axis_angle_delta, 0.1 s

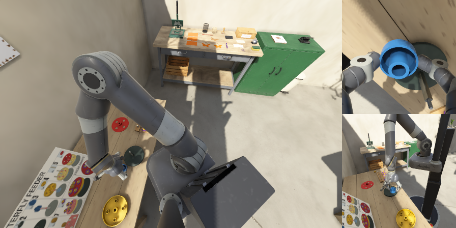R 247 342 132, 1 1 -100, 99 16 1, 48, tips 0 -37 175, 30 102 174, 0 34 178, -30 102 173. Base. Camera -1 121 943, 46 -28 -85, -52 -85 0

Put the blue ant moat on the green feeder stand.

position: 2.9 -2.9 2.9; rotation: -0.82 0.57 -0.07 0.5; gripper: 3.4; thumb: 0.0 2.2 -0.6; index: 0.0 0.6 -0.5; middle: 0.0 -3.4 -1.2; ring: 0.0 -0.5 0.3
base: 0.0 0.0 0.0
